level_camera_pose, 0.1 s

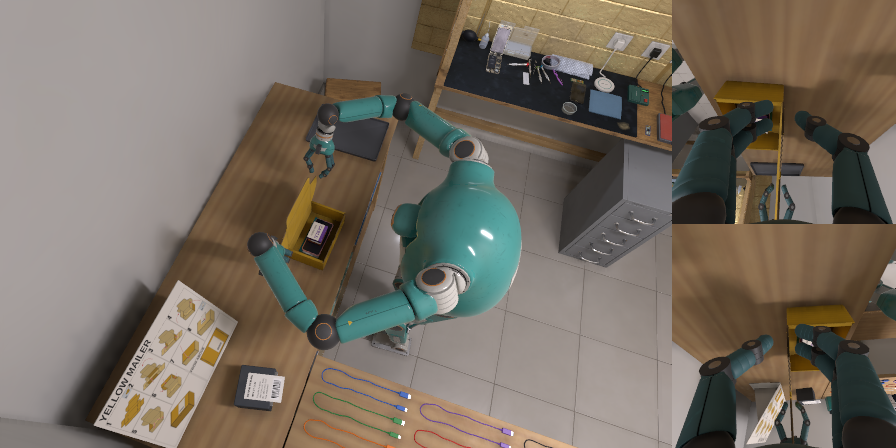R -17 1336 930, -14 93 -33, 93 1 -38, 24, tips 0 -21 146, 12 20 147, -12 20 147. L -143 1342 599, 11 94 31, -94 0 35, 24, tips 0 21 145, 12 -20 146, -12 -20 146. Base. Camera 1510, 3 88 47, 100 -4 0
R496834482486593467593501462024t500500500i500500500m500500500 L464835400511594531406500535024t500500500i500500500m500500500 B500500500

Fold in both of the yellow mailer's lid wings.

R494835476486593467593501462013t500506500i500496500m500496500 L467836407511594531405500533014t500496500i500504500m500505500
